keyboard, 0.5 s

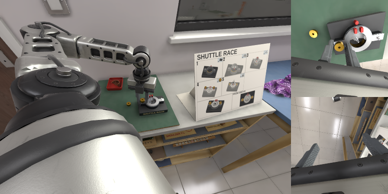R 299 76 -24, 0 100 0, -57 0 82, 110. L -14 375 364, 0 100 0, 97 0 -25, 30. Base. Head 55 45. Camera 448, 0 70 71, 100 0 0

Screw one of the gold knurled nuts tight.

L> a1 q61
